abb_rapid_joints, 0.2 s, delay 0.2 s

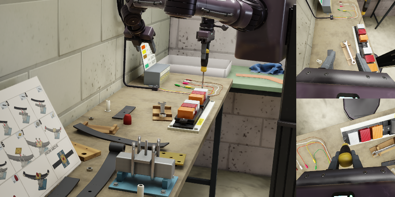R joints 127 63 -123 132 -80 12 155, 360 -250 229, 1 0 -100, -1 100 0, 31. L joints 109 65 -108 107 -51 38 -124, 480 147 298, 0 -71 -71, -100 0 -1, 58. Torso joints 824. Base. Camera -347 1937 609, 40 -88 -25, -91 -42 5
T_ROB_R: MoveAbsJ [127.2,63.5,-122.9,132.5,-80.0,11.6,155.1], vmax, fine, tool0;
T_ROB_R: g_MoveTo 30.5;
T_ROB_L: MoveAbsJ [109.3,65.0,-107.6,107.4,-50.9,38.1,-123.8], vmax, fine, tool0;
T_ROB_L: g_MoveTo 57.9;
Set_torso [824.0];
Set_base [0.0,0.0,0.0];

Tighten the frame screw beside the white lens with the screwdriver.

T_ROB_R: MoveAbsJ [126.2,63.1,-122.5,132.0,-80.2,11.7,162.5], vmax, fine, tool0;
T_ROB_R: g_MoveTo 24.0;
T_ROB_L: MoveAbsJ [109.3,65.0,-107.6,107.3,-50.9,38.1,-123.8], vmax, fine, tool0;
Set_base [-0.1,0.0,0.0];
